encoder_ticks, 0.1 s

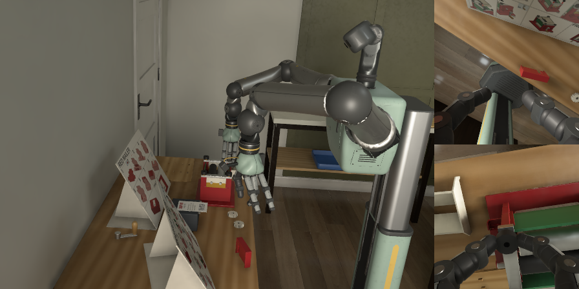R joints 103 65 -117 104 -74 2 41, 480 -405 146, 0 0 -100, 7 100 0, 18, tips 0 -19 144, 23 96 135, 0 17 145, -23 95 135. L joints 138 53 -130 123 -76 24 -88, 440 297 308, -1 0 -100, 50 -87 0, 34, tips 0 27 145, 23 -103 129, 0 -25 147, -23 -103 129. Torso joints 812. Base. Camera 520 1474 909, 1 -94 -35, -100 -3 6
3223,2793,719,3227,1203,2071,2516,18,0,-19,144,23,96,135,0,17,145,-23,95,135,3621,2653,565,3443,1181,2316,1048,34,0,27,145,23,-103,129,0,-25,147,-23,-103,129,812,0,0,2048

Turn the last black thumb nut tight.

3215,2793,733,3229,1195,2063,2622,3,0,16,123,23,90,139,0,-32,109,-23,90,139,3622,2654,565,3444,1181,2316,1048,33,0,26,145,23,-103,129,0,-25,147,-23,-103,129,812,0,0,2048
